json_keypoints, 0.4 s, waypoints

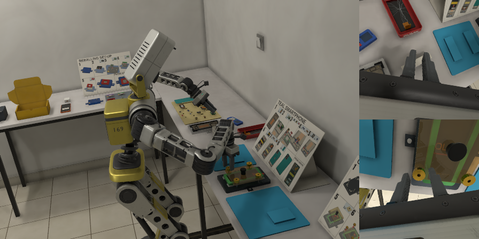R 411 -149 844, 0 0 -100, 48 -88 0, 38. L 425 277 948, 63 -33 -70, -47 -88 0, 14. Base. Camera 119 -1704 1835, 5 91 -42, 99 -10 -10
{"right": {"points": [410.9, -149.7, 964.3, 397.2, -124.2, 844.3, 424.8, -174.7, 844.2]}, "left": {"points": [350.0, 316.8, 1032.3, 417.3, 261.8, 947.9, 433.3, 291.9, 947.9]}, "base": [0.0, 0.0, 0.000]}

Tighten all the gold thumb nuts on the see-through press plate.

{"right": {"points": [418.9, -211.1, 991.8, 405.1, -185.7, 871.9, 432.4, -236.3, 871.8]}, "left": {"points": [349.8, 316.9, 1032.4, 417.1, 261.8, 947.9, 433.2, 291.9, 947.9]}, "base": [-0.1, -0.2, 0.000]}
